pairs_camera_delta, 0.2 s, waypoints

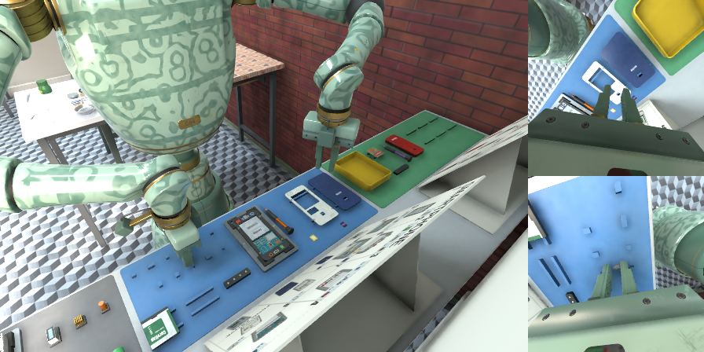R -166 170 623, 1 77 64, -59 -51 63, 17. L 145 -27 696, 2 77 64, 92 25 -32, 20. Base. Camera 542, -1 -76 -64

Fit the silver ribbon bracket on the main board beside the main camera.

R: position x=+0 y=+0 z=+0 | L: position x=+0 y=+0 z=+0 | base forward=+0 left=+0 turn_left=+0.0
